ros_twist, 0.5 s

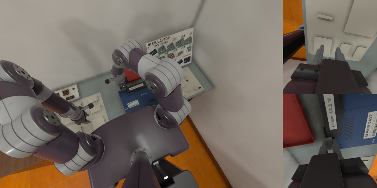R 416 -51 82, 0 0 -100, -100 0 0, 20. L 283 252 102, 0 0 -100, 100 0 0, 40. Base. Camera -3 -23 863, 37 -16 -91, -40 -92 0

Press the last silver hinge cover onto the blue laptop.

right_twist: {linear: {x: -0.004, y: 0.019, z: -0.027}, angular: {x: -0.01, y: 0.00, z: 0.00}}
right_gripper: {position: 0.015}
left_twist: {linear: {x: 0.000, y: 0.000, z: 0.000}, angular: {x: 0.00, y: 0.00, z: 0.00}}
left_gripper: {position: 0.040}
cmd_vel: {linear: {x: 0.000, y: 0.000}, angular: {z: 0.000}}
